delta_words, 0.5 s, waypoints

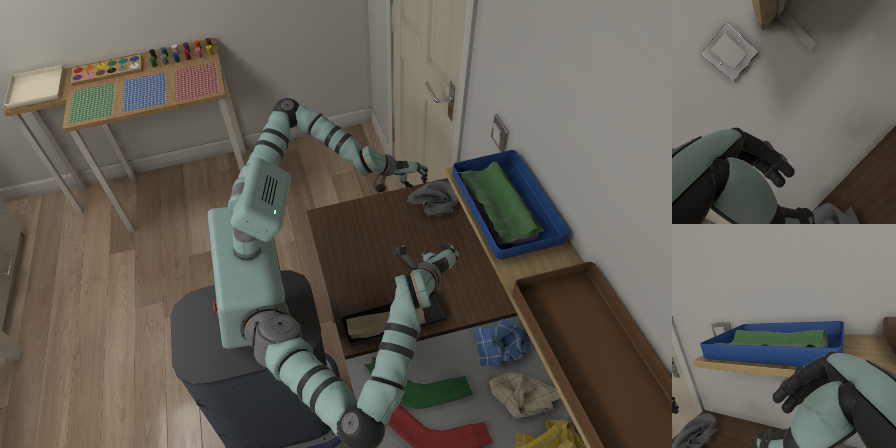R 141 1069 797, -13 59 79, 97 -8 22, 28, tips 12 19 105, 18 60 106, 3 60 106. L 143 1279 1225, 35 93 8, -91 36 -20, 32, tips 12 -17 104, 18 -62 105, 3 -62 105. Base. Camera 2262, -7 76 64, 100 9 0

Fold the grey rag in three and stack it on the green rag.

R left 2 down 23 near 1 tipaway 11 ccw 1 tipleft 4 open 2t500500500i500501500m500501500 L right 31 down 92 away 14 tipright 1 open 2t500500500i500499500m500500500 B500500500
